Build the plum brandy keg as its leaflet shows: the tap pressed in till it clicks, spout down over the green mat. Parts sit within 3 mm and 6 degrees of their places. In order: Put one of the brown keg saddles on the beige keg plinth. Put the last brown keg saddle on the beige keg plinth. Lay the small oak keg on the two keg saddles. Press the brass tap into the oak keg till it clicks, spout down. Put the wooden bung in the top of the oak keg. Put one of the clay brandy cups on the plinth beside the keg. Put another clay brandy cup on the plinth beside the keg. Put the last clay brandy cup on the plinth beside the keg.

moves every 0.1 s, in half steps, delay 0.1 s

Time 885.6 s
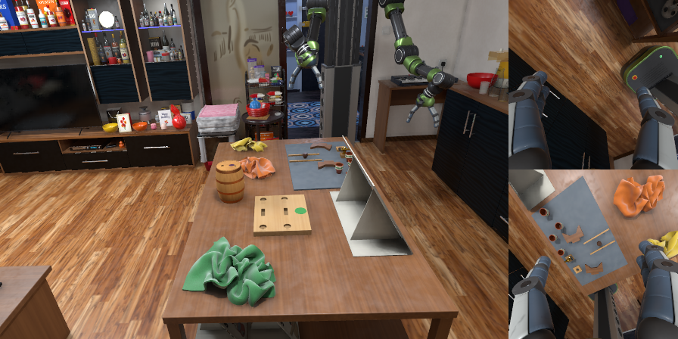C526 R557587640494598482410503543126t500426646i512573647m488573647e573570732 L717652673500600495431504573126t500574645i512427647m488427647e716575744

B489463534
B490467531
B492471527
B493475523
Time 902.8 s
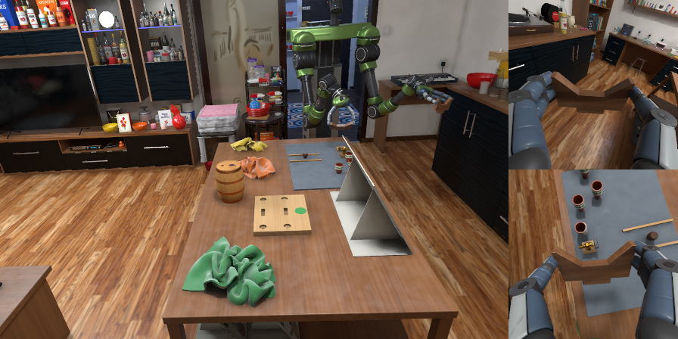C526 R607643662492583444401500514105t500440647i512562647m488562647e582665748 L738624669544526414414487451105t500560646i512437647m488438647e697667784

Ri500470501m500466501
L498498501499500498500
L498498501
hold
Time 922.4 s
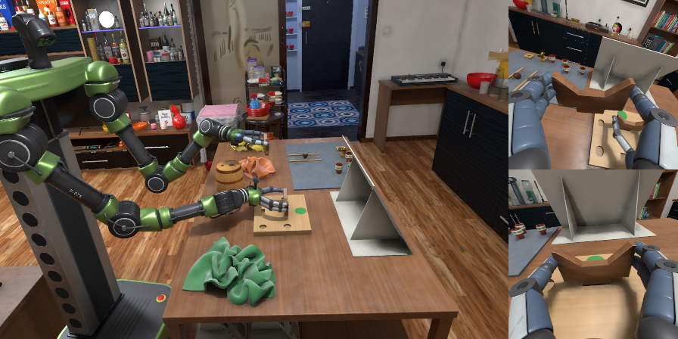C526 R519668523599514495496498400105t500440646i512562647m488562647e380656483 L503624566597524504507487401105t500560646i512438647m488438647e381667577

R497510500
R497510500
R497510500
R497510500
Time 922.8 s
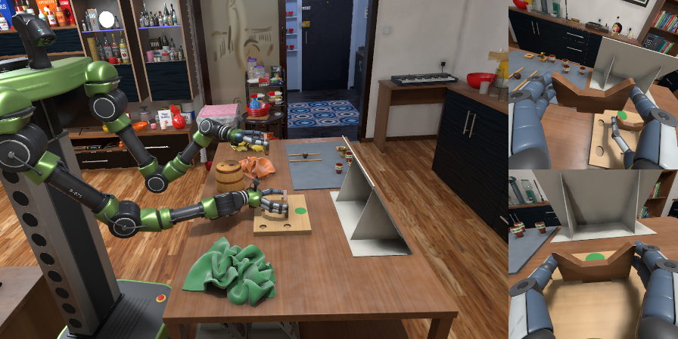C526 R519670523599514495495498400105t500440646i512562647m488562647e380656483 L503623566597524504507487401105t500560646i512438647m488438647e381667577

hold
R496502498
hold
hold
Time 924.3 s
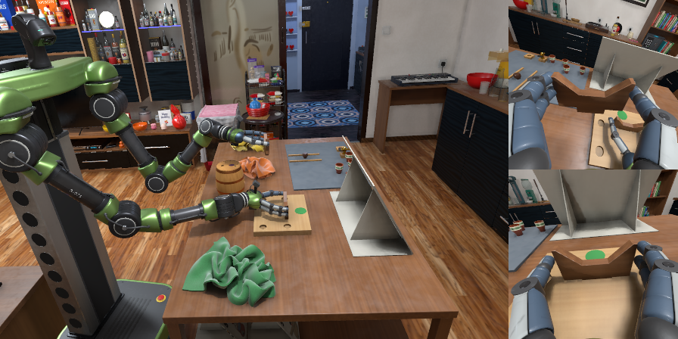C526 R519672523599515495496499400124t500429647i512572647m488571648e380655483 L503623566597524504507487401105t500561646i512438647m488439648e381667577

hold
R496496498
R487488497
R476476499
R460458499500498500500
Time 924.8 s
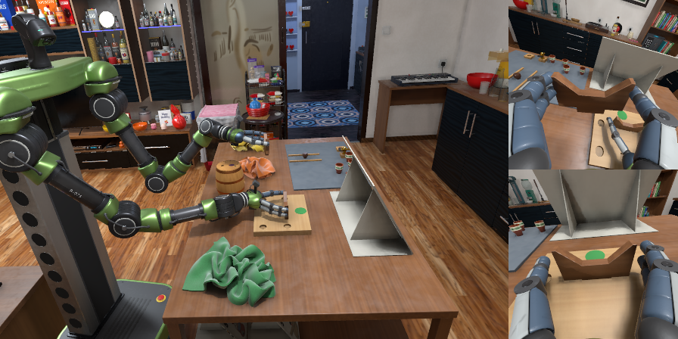C526 R518672523599515495495499400126t500425646i512574647m488574647e380656483 L503624566597524504507487401105t500561646i512438647m488439648e381667577

R448444497498496501500
R449422483497488505500
R457404468492482509500
R470390452489478512500
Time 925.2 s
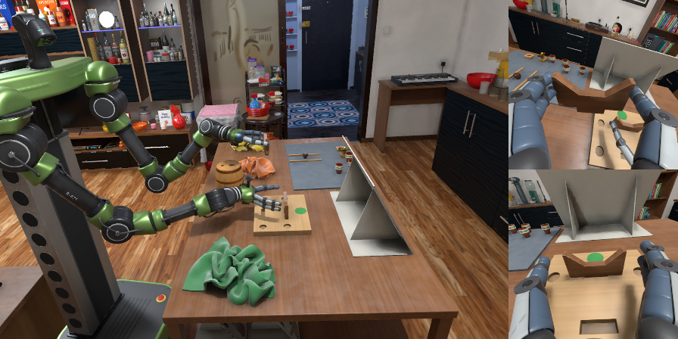C526 R511664522599516498498498400126t500425646i512574647m488574647e373660481 L503623566597524504507487401105t500561646i512438647m488439648e381667577

R480386444487478513500 L497498497
R485384442489480515500 L494504484
R487384441487480516500 L490514466503500500500
R488382439487480516500 L483528436506500498500
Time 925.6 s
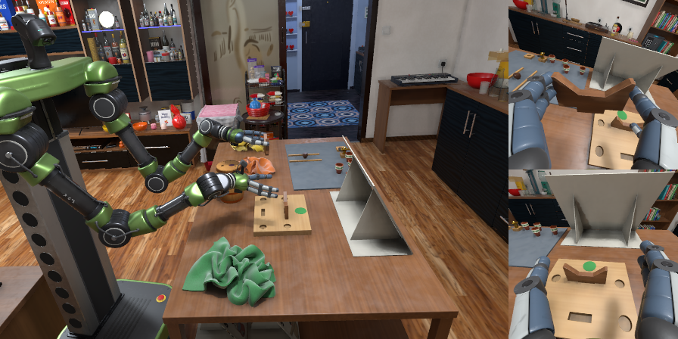C526 R507645514597523509511492401126t500425646i512574647m488574647e375660476 L503624565597524504507487401105t500561646i512438647m488439648e381667577

R488384439487480516500 L478540411509500498500
R488388442489482515500 L474550391510500497500
R489396446489484512500 L472558382512502498500
R490414456491488510500 L470566382512502498500
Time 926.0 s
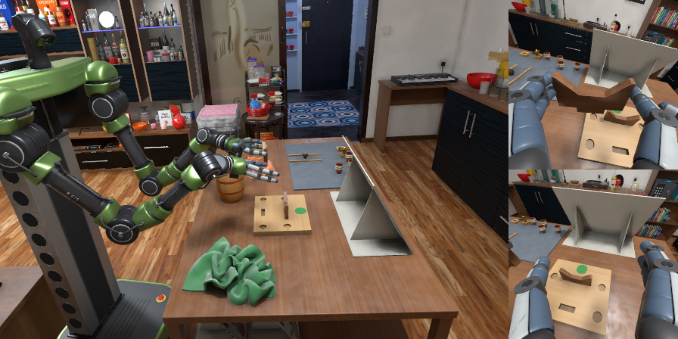C526 R505626505593533518523486404126t500425646i512574647m488574647e385653472 L501630552597523505507491401105t500561646i512438647m488439648e375669573

R492436468494490508500 L469570385510504497500
R493462482 L473582395509506495500
L477594407507508496500
R497494497498500501500 L488604429507510496500
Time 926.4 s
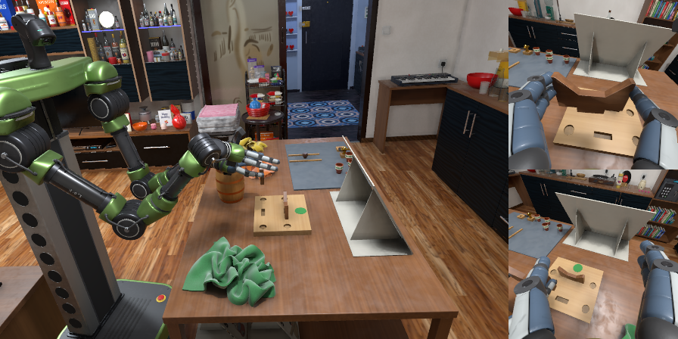C526 R504614498590538522530483406126t500425646i512574647m488574647e393646468 L496642533598521505506497400105t500561646i512438647m488439648e367671570

L498608454506510498500
L504594476504508499500
L502574490
L500544497
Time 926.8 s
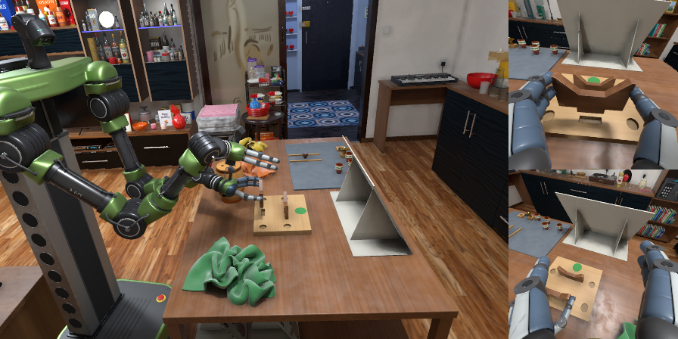C526 R504614498589539522530483406126t500425646i512574647m488574647e394646468 L495660523598520501500501400105t500561646i512438647m488439648e363672570

L499520498500502500500
hold
hold
hold
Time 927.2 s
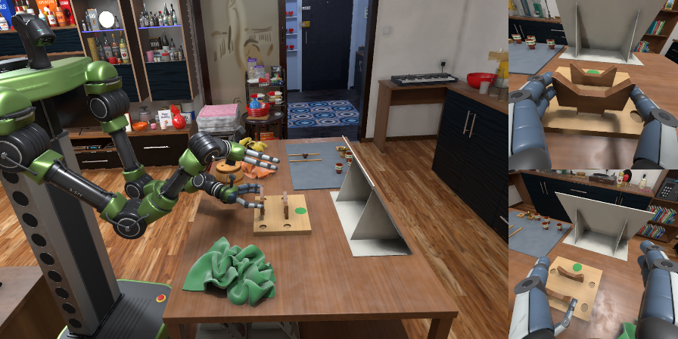C526 R504614498589539522530483406126t500425646i512574647m488574647e394646468 L496666522598519500499501400105t500561646i512438647m488439648e362672570

L498498501
hold
R498498501
R497500503
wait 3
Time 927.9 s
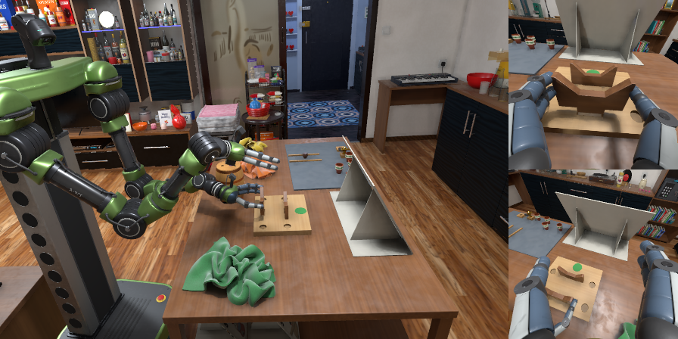C526 R504614498589539522530483406126t500425646i512574647m488574647e394646468 L496666522598520499499501400105t500561646i512438647m488439648e362672570

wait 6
L500502500
L500506500
L501508502
L500510500
L500510500501500502500
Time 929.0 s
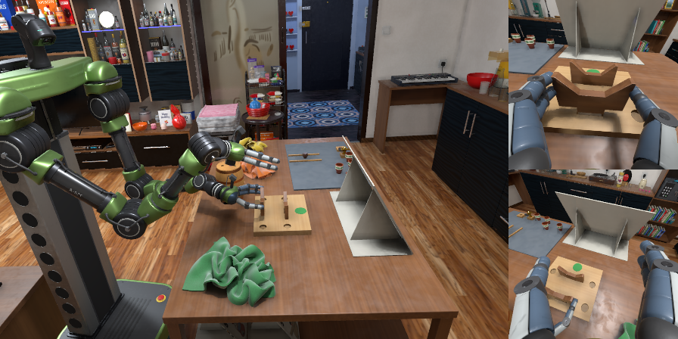C526 R504614498589539522530483406126t500425646i512574647m488574647e394646468 L496667522598520499499501400105t500561646i512438647m488439648e362672570

L498510501
L498510501
L498512501
L497512500
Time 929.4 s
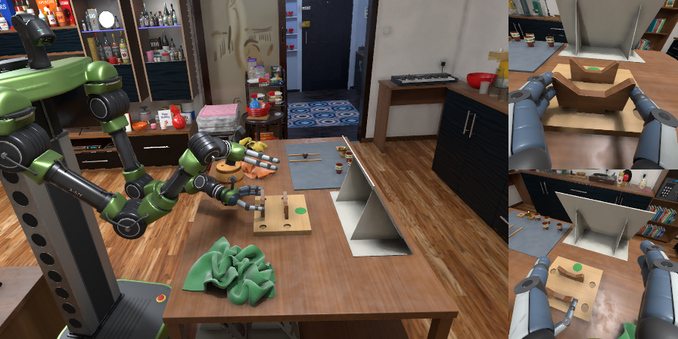C526 R504614498589539522530483406126t500425646i512574647m488574647e394646468 L496669523598520499499502400105t500561646i512438647m488439648e362672570

L497512500
L497510500
L499510498
hold
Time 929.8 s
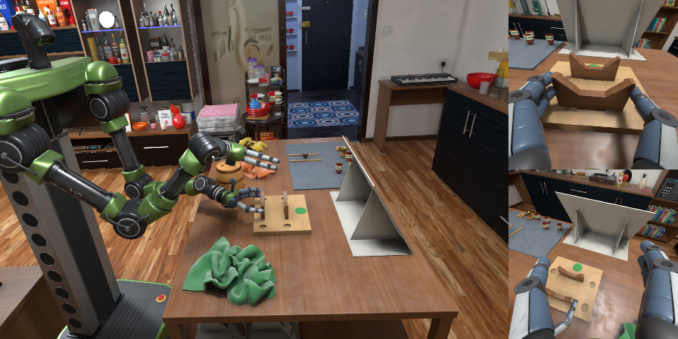C526 R504614498589539522530483406126t500425646i512574647m488574647e394646468 L496671523598520500499502400105t500561646i512438647m488439648e361672571

hold
L497502500
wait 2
Lt500478501i500517502m500522502
Lt500496501i500503501m500504501
Lt500501500i500499500m500499500
Lt500502500i500498500m500498500
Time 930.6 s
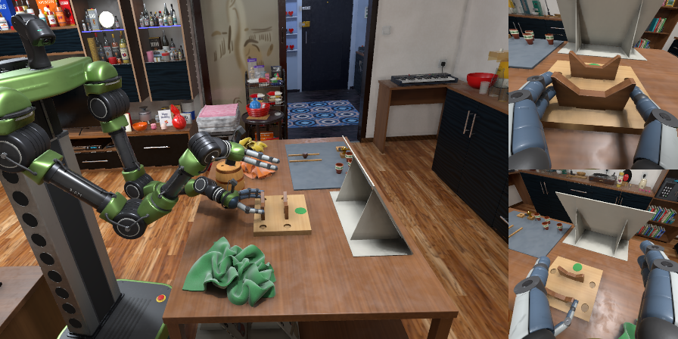C526 R504614498589539522530483406126t500425646i512574647m488574647e394646468 L496672523598520500499502400108t500562646i512437647m488438648e361672571

Lt500503500i500497500m500497500
Lt500507500i500494500m500494500
Lt500511500i500491500m500492500
hold
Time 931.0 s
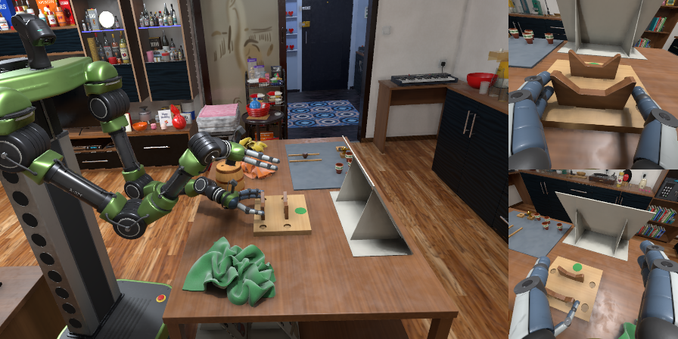C526 R504614498589539522530483406126t500425646i512574647m488574647e394646468 L496672522598521499499502400120t500568646i512431647m488432647e361672571

Lm500496500
hold
L494494499
L482482500
L467468501497500497500
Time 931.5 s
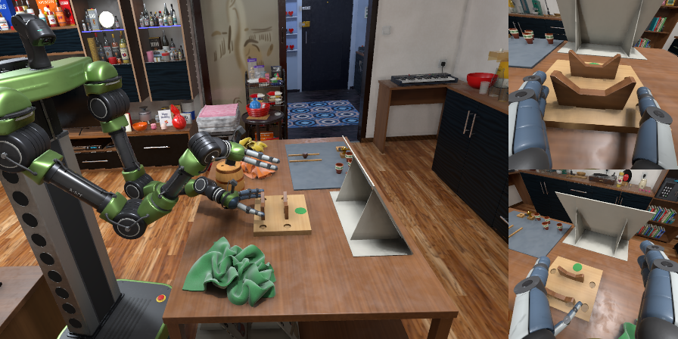C526 R504614498589539522530483406126t500425646i512574647m488574647e394646468 L496672522598520500499502400126t500575646i512426647m488426647e361672571

L456456503494498492500
L456456503487494485500m500500499
L469464503480488475500
L484472503474482469500
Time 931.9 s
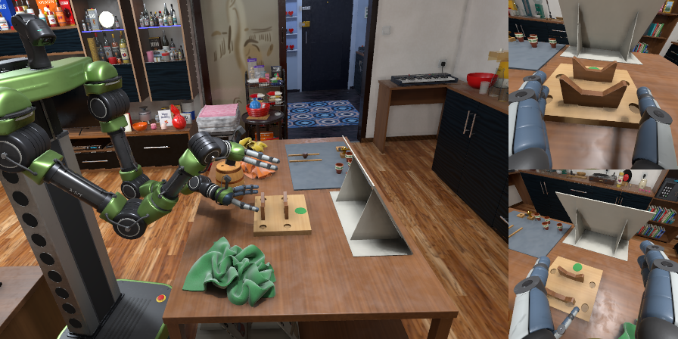C526 R504614498589539522530483406126t500425646i512574647m488574647e394646468 L490666523599517500500499400126t500575646i512426647m488426647e356673572

L494476505473478468500
L497476505473472471500
L497476505475468474500
L498474501476462478500
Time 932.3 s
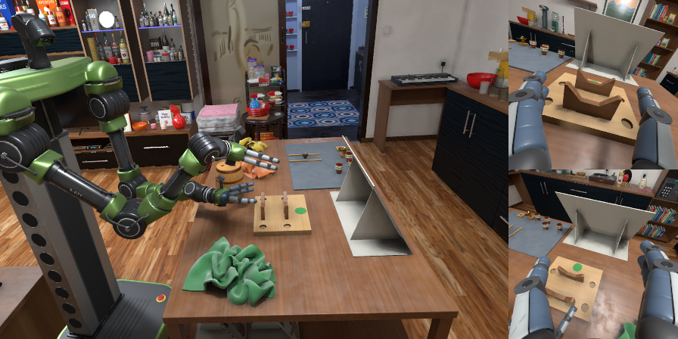C526 R504614498589539522530483406126t500425646i512574647m488574647e394646468 L488661524599500510510483402126t500575646i512426647m488426646e354673573

L499472498479460484500
L497474497482456491500
L496476498485454497500
L493480495487452503500
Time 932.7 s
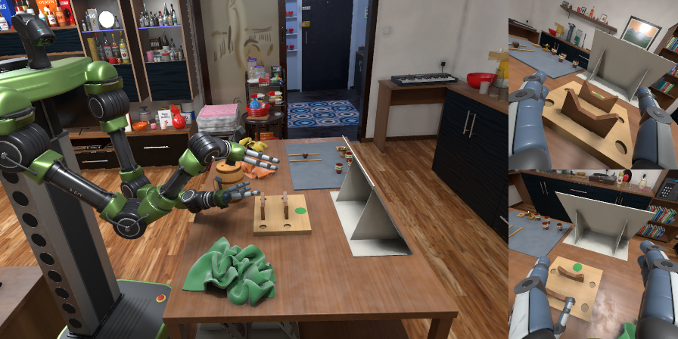C526 R504614498589539522530483406126t500425646i512574647m488574647e394646468 L488657525594493533529468410126t500575646i512426647m488426646e358672569

L492484496488452505500
L489486496489452509500
L487488500491454510500
L486490502491454510500
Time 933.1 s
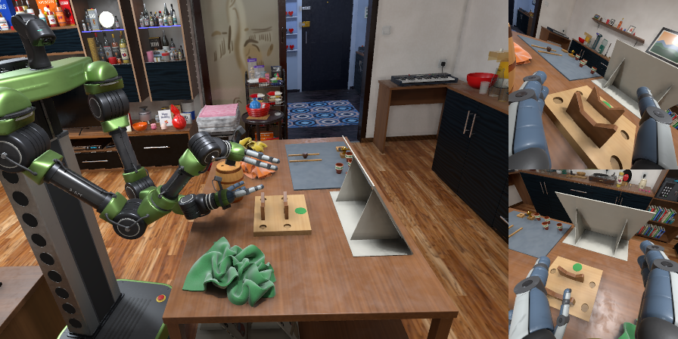C526 R504614498589539522530483406126t500425646i512574647m488574647e394646468 L487654525581498558553463424126t500575646i512426647m488426646e366670561

L487494506492454512500
L485496510490452513500
L483500511492452515500
L482502515493454516500
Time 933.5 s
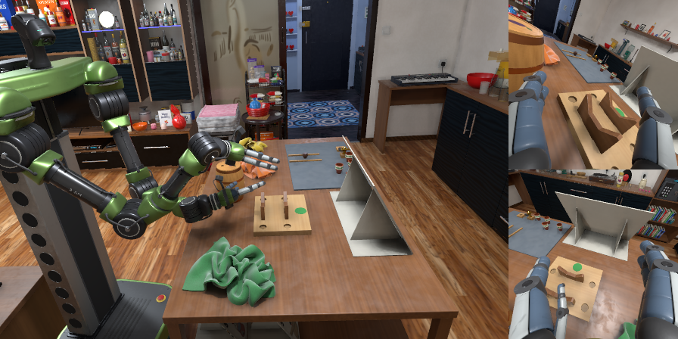C526 R504614498589539522530483406126t500425646i512574647m488574647e394646468 L485653526563506578574464443126t500575646i512426647m488426646e374666551

L481506518493454516500
L480508522493454516500
R498498501 L479510525493454516500
L479512528494454518500
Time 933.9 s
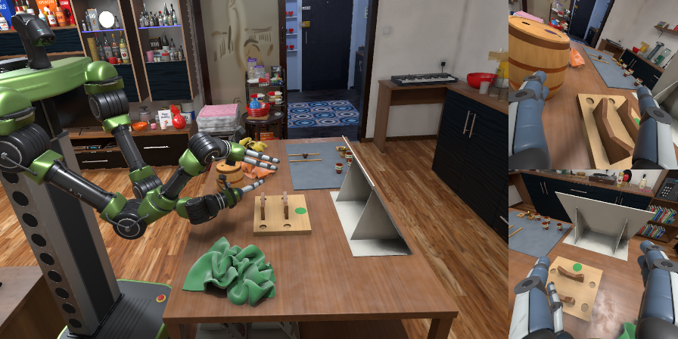C526 R504614498589539522530483406126t500425646i512574647m488574647e394646468 L481655529538514591590470467126t500575646i512426647m488426646e382661543

L479514531494454518500
L480518532494454518500
L481520534494456518500
L484522537495456519500
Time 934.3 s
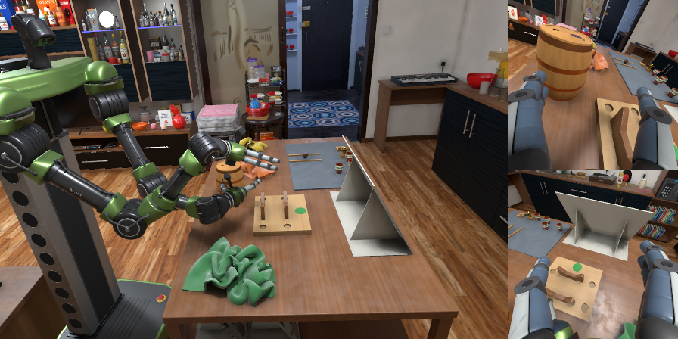C526 R504614498589539522530483406126t500425646i512574647m488574647e394646468 L477657534511520597598479494126t500575646i512426647m488426646e390656539

L487522537495456519500
L489522537495456519500
L490522535495458519500
L490520535497464518500
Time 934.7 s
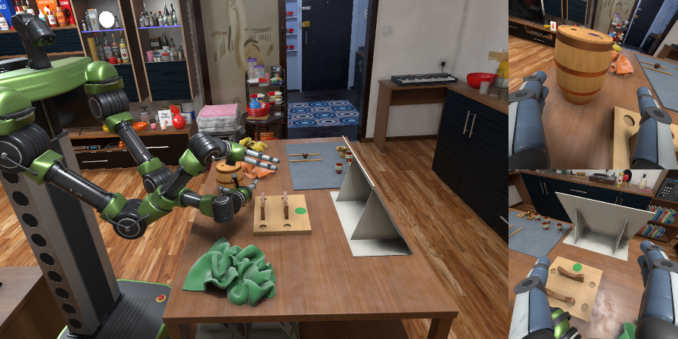C526 R504614498589539522530483406126t500425646i512574647m488574647e394646468 L474662540483522596598490520126t500575646i512426647m488426646e398649536

L487514534497474513500
L487510534498484507500
L487506529
hold
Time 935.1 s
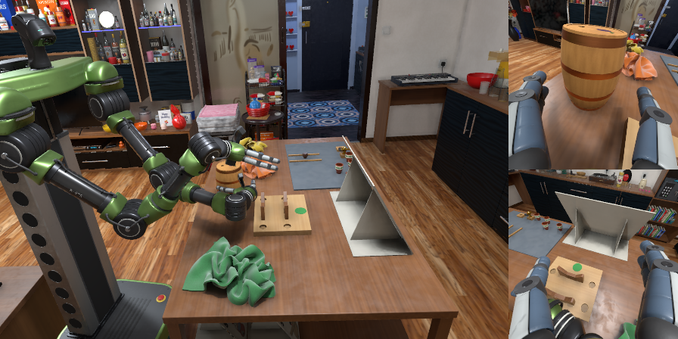C526 R504614498589539522530483406126t500425646i512574647m488574647e394646468 L472665546464521591593499537126t500575646i512426647m488426646e404645537

L494500508
L497498503
hold
hold
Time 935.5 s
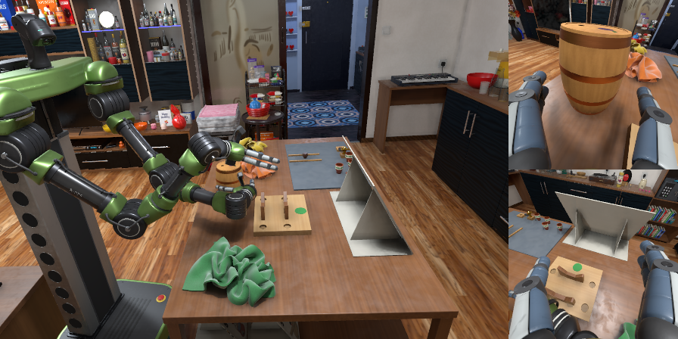C526 R504614498589539522530483406126t500425646i512574647m488574647e394646468 L471665548463521591593499538126t500575646i512426647m488426646e403646539

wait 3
L497500503
hold
hold
L498498501
hold
L498498501
L492498512
L483500527
L476504543501500502500
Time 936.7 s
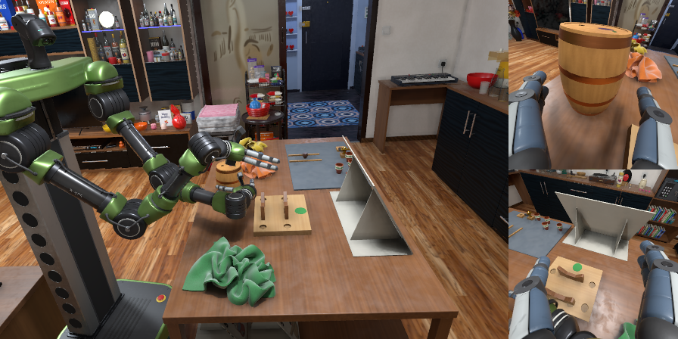C526 R504614498589539522530483406126t500425646i512574647m488574647e394646468 L471665549463521591593499538126t500575646i512426647m488426646e403647539

L472508554
L475510555
L479508546
L486506533500500500500
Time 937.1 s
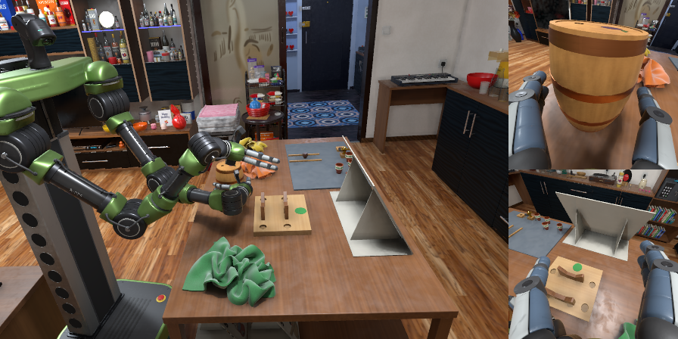C526 R504614498589539522530483406126t500425646i512574647m488574647e394646468 L467667557463521591593500538126t500575646i512426647m488426646e398653545

L491504520
hold
hold
L497498503
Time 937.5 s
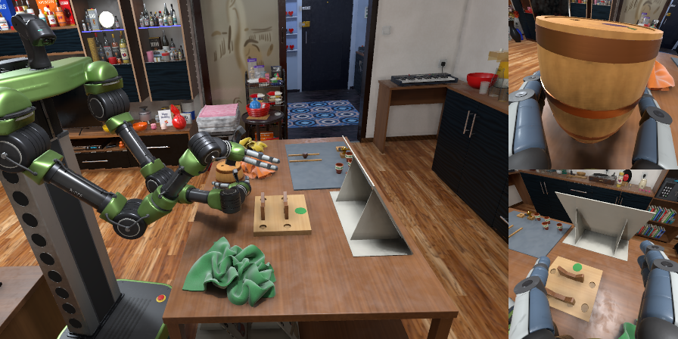C526 R504614498589539522530483406126t500425646i512574647m488574647e394646468 L466668561463521591593500537126t500575646i512426647m488426646e395656548

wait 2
Lt500497500i500503500m500503500
Lt500489500i500511500m500512500
Lt500489499i500511499m500512500
Lt500489499i500504499m500505500
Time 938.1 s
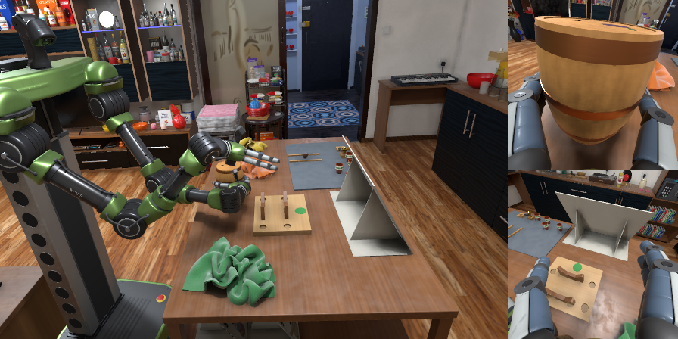C526 R504614498589539522530483406126t500425646i512574647m488574647e394646468 L466668561463521591593500538123t500571646i512430647m488431647e395656548

Lt500490504i500506503m500508503
Lt500475506i500518505m500520505
Lt500461505i500531506m500532505
Lt500461503i500531504m500532504
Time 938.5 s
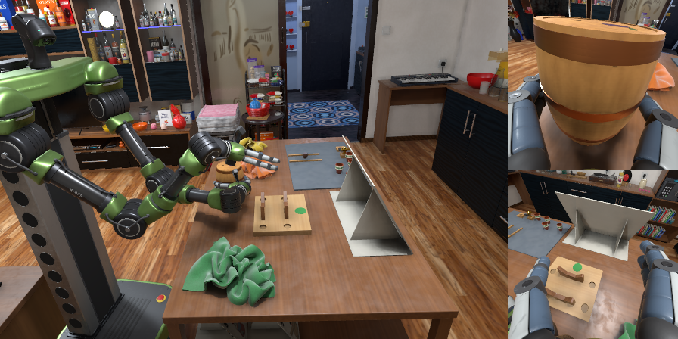C526 R504614498589539522530483406126t500425646i512574647m488574647e394646468 L466668561463521591593500537118t500568646i512432647m488432646e395656548

Lt500460502i500533503m500534503
L496484501
L496464501499500498500
L498436510499506493500
L498414523499512483500
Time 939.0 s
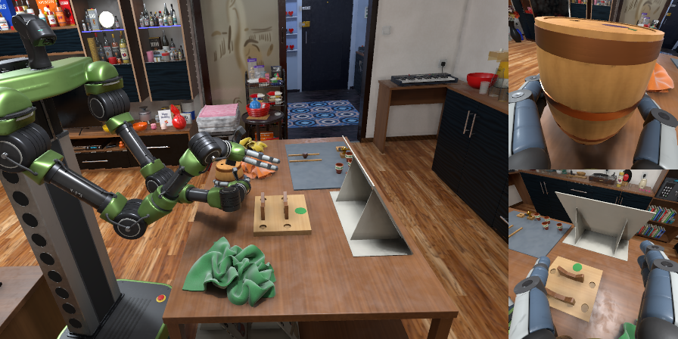C526 R504614498589539522530483406126t500425646i512574647m488574647e394646468 L465665561463521591593500537117t500567646i512433647m488433647e395657548

L499414545501520473500
L501422567502524467500
L502438587502528465500
L503446597502528462500
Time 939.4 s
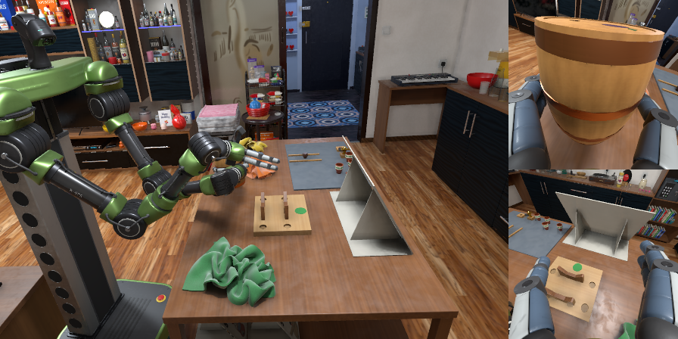C526 R504614498589539522530483406126t500425646i512574647m488574647e394646468 L466652569478526594595486527117t500566646i512432647m488433647e390661552

L502452605502530462500
L502458608502530462500
L500464612502530462500
L499472615502530462500
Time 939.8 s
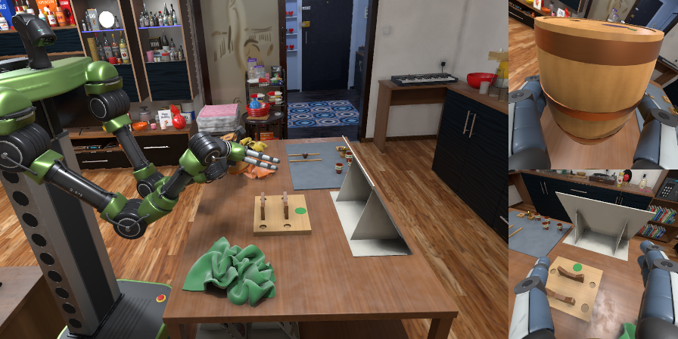C526 R504614498589539522530483406126t500425646i512574647m488574647e394646468 L468644587501529596593464510117t500566646i512432647m488433647e379667562

L499480618501532460500
L498488619499532462500
L496492620499532462500
L495498622499532464500
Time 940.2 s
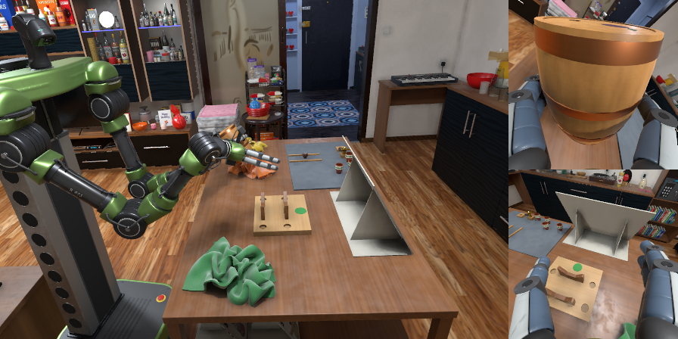C526 R504614499589539522530483406126t500425646i512574647m488574647e394646468 L469641608524526593583444494117t500566646i512432647m488433647e365672571

L494502624499534464500
L493504626497534466500
L490506628495536465500
L488506630493536470500
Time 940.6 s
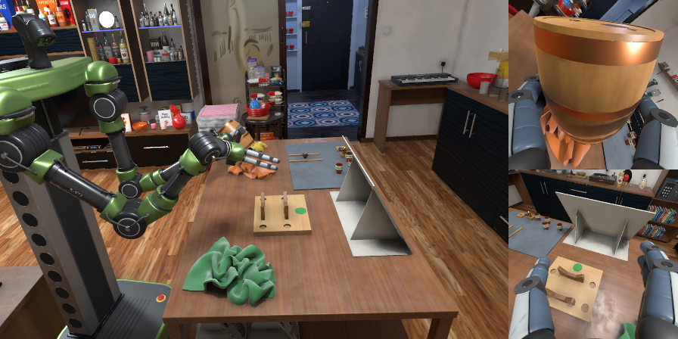C526 R504614499589539522530483406126t500425646i512574647m488574647e394646468 L469642629547520586567428481117t500566646i512432647m488432647e351673575

L487508610492532478500
L489500584493524485500
L490498560494518489500
L491494552494514492500
